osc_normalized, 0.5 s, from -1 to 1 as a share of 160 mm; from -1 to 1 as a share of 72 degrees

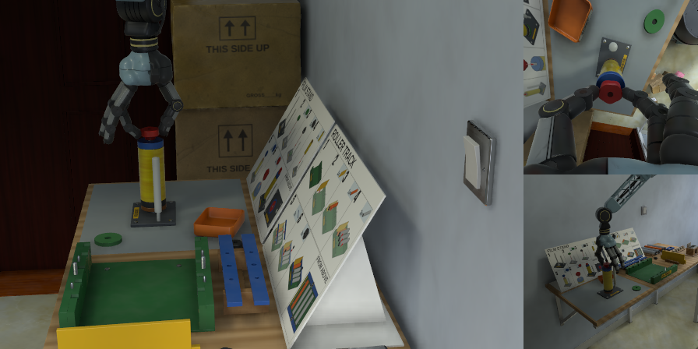R 409 755 204, 1 0 -100, -83 -55 -1, 36, tips 0 -31 175, 30 95 176, 0 28 177, -30 98 175. Camera 1217 -962 723, -29 90 -32, 95 30 -1

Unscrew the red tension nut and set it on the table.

[0.002, -0.001, -0.002, -0.006, 0.000, 0.474, 0.48, 0.000, -0.111, 0.031, 0.000, 0.000, 0.000, 0.000, 0.158, 0.054, 0.000, 0.000, 0.001]
